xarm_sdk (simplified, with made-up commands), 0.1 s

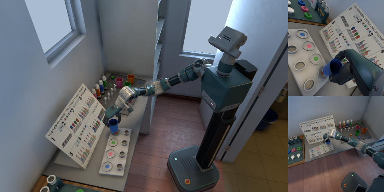R 663 -116 109, 0 0 -100, 100 7 0, 49, tips 15 14 124, 24 78 125, 7 78 125, -10 42 56, -22 42 51. Base. Camera 749 643 1002, -26 -70 -66, -94 33 2
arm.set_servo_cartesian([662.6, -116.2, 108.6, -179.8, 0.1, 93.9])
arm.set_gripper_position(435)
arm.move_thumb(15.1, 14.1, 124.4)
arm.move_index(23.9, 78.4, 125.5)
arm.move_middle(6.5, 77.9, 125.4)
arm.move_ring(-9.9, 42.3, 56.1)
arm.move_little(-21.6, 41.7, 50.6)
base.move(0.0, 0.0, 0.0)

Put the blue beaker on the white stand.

arm.set_servo_cartesian([685.4, -63.1, 109.7, -179.7, 0.1, 95.4])
arm.set_gripper_position(306)
arm.move_thumb(16.0, 32.4, 121.4)
arm.move_index(22.8, 68.5, 124.3)
arm.move_middle(6.4, 69.5, 123.5)
arm.move_ring(-10.4, 41.7, 56.7)
arm.move_little(-21.2, 41.7, 50.6)
base.move(0.0, 0.3, 0.0)
